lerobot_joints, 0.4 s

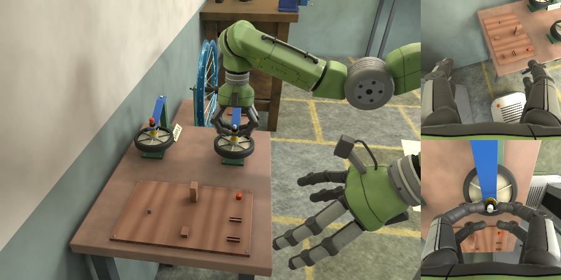R joints 9 -13 58 65 60 -142 -132, 482 -244 855, 0 8 -100, -100 0 0, 18, tips 19 -17 130, 18 17 130, -18 17 130, -18 -17 131. L joints -14 -66 35 141 21 -76 107, 341 133 957, 69 -17 -70, -28 -96 -5, 126, tips 18 74 147, 18 -74 147, -18 -74 147, -18 74 147. Torso joints 709. Base. Camera 420 490 1333, 14 -82 -56, -99 -17 -1
{"right_j1.pos": 9.4, "right_j2.pos": -13.3, "right_j3.pos": 58.1, "right_j4.pos": 64.6, "right_j5.pos": 60.1, "right_j6.pos": -141.9, "right_j7.pos": -132.2, "right_grip.pos": 14, "right_thumb_x.pos": 18.8, "right_thumb_y.pos": -16.7, "right_thumb_z.pos": 130.1, "right_index_x.pos": 18.4, "right_index_y.pos": 17.2, "right_index_z.pos": 130.4, "right_middle_x.pos": -18.4, "right_middle_y.pos": 17.0, "right_middle_z.pos": 130.4, "right_ring_x.pos": -18.4, "right_ring_y.pos": -16.5, "right_ring_z.pos": 130.6, "left_j1.pos": -13.7, "left_j2.pos": -65.9, "left_j3.pos": 34.5, "left_j4.pos": 141.2, "left_j5.pos": 21.5, "left_j6.pos": -76.0, "left_j7.pos": 107.3, "left_grip.pos": 100, "left_thumb_x.pos": 18.4, "left_thumb_y.pos": 74.0, "left_thumb_z.pos": 146.6, "left_index_x.pos": 18.4, "left_index_y.pos": -74.1, "left_index_z.pos": 146.5, "left_middle_x.pos": -18.4, "left_middle_y.pos": -74.1, "left_middle_z.pos": 146.5, "left_ring_x.pos": -18.4, "left_ring_y.pos": 74.1, "left_ring_z.pos": 146.5, "t1.pos": 708.8, "forward.pos": 0.0, "left.pos": 0.0, "turn_left.pos": 0.0}

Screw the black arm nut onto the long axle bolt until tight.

{"right_j1.pos": 9.4, "right_j2.pos": -12.0, "right_j3.pos": 56.0, "right_j4.pos": 66.4, "right_j5.pos": 63.9, "right_j6.pos": -147.4, "right_j7.pos": -151.0, "right_grip.pos": 8, "right_thumb_x.pos": 18.8, "right_thumb_y.pos": -14.9, "right_thumb_z.pos": 130.2, "right_index_x.pos": 18.4, "right_index_y.pos": 12.2, "right_index_z.pos": 130.3, "right_middle_x.pos": -18.4, "right_middle_y.pos": 11.0, "right_middle_z.pos": 130.4, "right_ring_x.pos": -18.4, "right_ring_y.pos": -10.3, "right_ring_z.pos": 130.6, "left_j1.pos": -13.7, "left_j2.pos": -66.0, "left_j3.pos": 34.8, "left_j4.pos": 141.4, "left_j5.pos": 21.6, "left_j6.pos": -76.4, "left_j7.pos": 107.4, "left_grip.pos": 100, "left_thumb_x.pos": 18.4, "left_thumb_y.pos": 74.0, "left_thumb_z.pos": 146.6, "left_index_x.pos": 18.4, "left_index_y.pos": -74.1, "left_index_z.pos": 146.5, "left_middle_x.pos": -18.4, "left_middle_y.pos": -74.1, "left_middle_z.pos": 146.5, "left_ring_x.pos": -18.4, "left_ring_y.pos": 74.1, "left_ring_z.pos": 146.5, "t1.pos": 707.1, "forward.pos": 0.0, "left.pos": -0.1, "turn_left.pos": 0.0}
